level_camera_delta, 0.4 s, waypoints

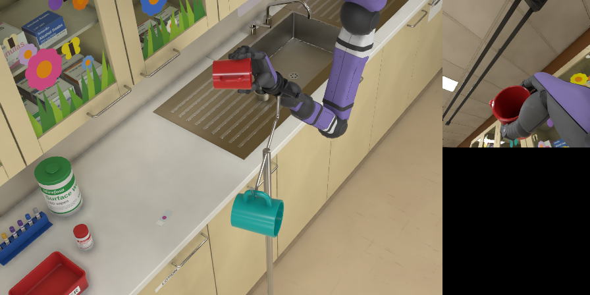R -18 963 1232, -68 -29 -68, -3 -91 41, 69, tips 15 4 123, 21 90 122, 4 86 123, -13 86 120, -27 85 106. Base. Camera 1703, -5 70 71, 100 7 0

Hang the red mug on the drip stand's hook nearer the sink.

R596417391521490512485t500541490i499489501m500481497r500496500l500500500 B500500500
